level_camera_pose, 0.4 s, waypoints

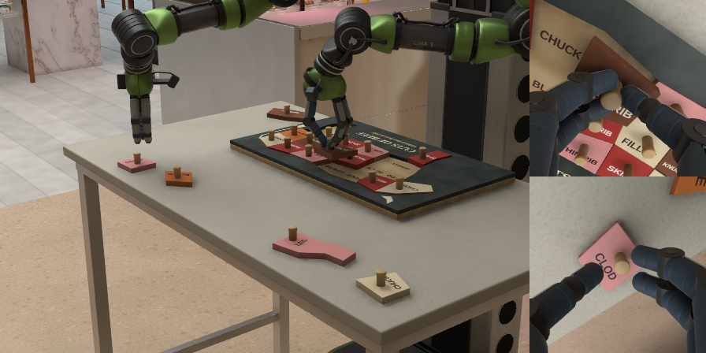R -272 550 1799, 1 100 -9, 10 -9 -99, 21, tips 0 -20 145, 12 19 146, -12 18 146. L 123 542 1718, 8 100 -4, -88 9 47, 2, tips 0 10 145, 12 -9 146, -12 -11 147. Base. Camera 1475, -1 34 94, 100 2 0
R432637700501600491510491401021t500500500i500500500m500500500 L531636679508600496412509547002t500500500i500500500m500500500 B500500500

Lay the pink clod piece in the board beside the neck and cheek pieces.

R428641698501600491510491401020 L531639680508600496412509547000t500493497i500504498m500507497
